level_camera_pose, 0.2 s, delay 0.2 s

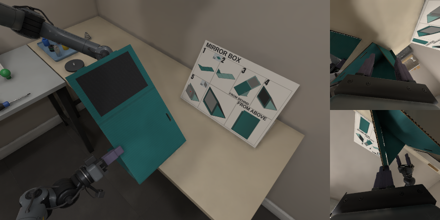R -163 662 371, 70 0 71, -52 69 51, 2. L -75 700 619, 64 56 -52, 72 -68 16, 56. Base. Camera 776, 0 76 65, 100 0 0
R459666343570500571448569551002 L481675405564556448572432516056 B500500500

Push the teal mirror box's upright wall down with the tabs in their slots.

R459666343570500572448569550000 L469658412575541449561427531005
